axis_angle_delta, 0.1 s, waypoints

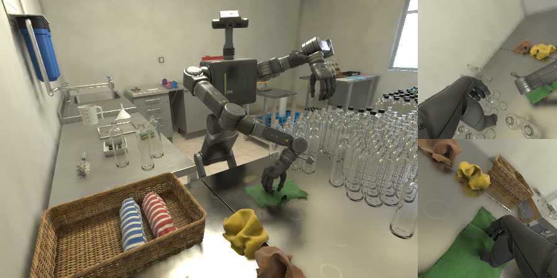R 484 -52 16, 0 -3 -100, -6 -100 3, 26, tips 15 25 124, 21 66 125, 4 66 125, -13 67 122, -27 68 110. L 437 185 393, 0 0 -100, -97 26 0, 46, tips 15 -16 124, 21 -78 125, 4 -78 125, -13 -78 122, -27 -80 110. Base. Camera 1114 -633 604, -85 37 -38, 42 91 -4

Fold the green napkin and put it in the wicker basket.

right position: -0.1 -0.1 -0.3; rotation: -0.54 0.56 -0.63 0.2; gripper: 1.9; thumb: 0.1 0.6 -0.1; index: 0.0 -0.4 -0.1; middle: 0.0 -0.2 0.0; ring: 0.0 -0.6 0.0; little: 0.0 -0.5 0.0
left position: 0.1 0.1 -0.1; rotation: 0.60 0.79 -0.11 0.2; gripper: 4.6; thumb: 0.0 0.1 0.0; index: 0.0 0.0 0.0; middle: 0.0 0.0 0.0; ring: 0.0 0.0 0.0; little: 0.0 0.0 0.0
base: 0.0 0.0 0.0
